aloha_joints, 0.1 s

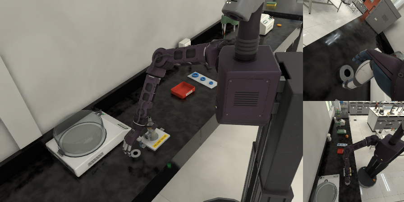R joints 78 25 -138 79 -22 -4 113, 491 -73 60, 0 0 -100, 58 82 0, 65, tips 12 0 104, 18 78 105, 3 78 106, -10 78 103, -23 77 91. Torso joints 842. Base. Camera 169 693 970, 21 -77 -60, -98 -18 -10
[1.360, 0.442, -2.417, 1.387, -0.384, -0.074, 1.977, 0.81, 0.012, 0.000, 0.104, 0.018, 0.078, 0.105, 0.003, 0.078, 0.106, -0.010, 0.078, 0.103, -0.023, 0.077, 0.091, 0.842, 0.000, 0.000, 0.000]

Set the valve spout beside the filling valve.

[1.460, 0.419, -2.518, 1.508, -0.259, -0.221, 2.043, 0.81, 0.012, 0.000, 0.105, 0.018, 0.079, 0.106, 0.003, 0.078, 0.106, -0.010, 0.078, 0.103, -0.024, 0.079, 0.090, 0.842, 0.000, 0.000, 0.000]
